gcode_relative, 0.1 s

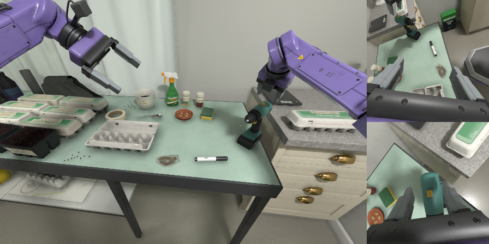R 703 -262 244, 49 -24 -84, -63 -76 -15, 58. L 528 214 359, 9 -75 -65, -86 27 -43, 94. Camera 138 10 491, 81 9 -58, 11 -99 0

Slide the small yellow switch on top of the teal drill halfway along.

T1 G91 G1 X0.9 Y0.6 Z-0.6
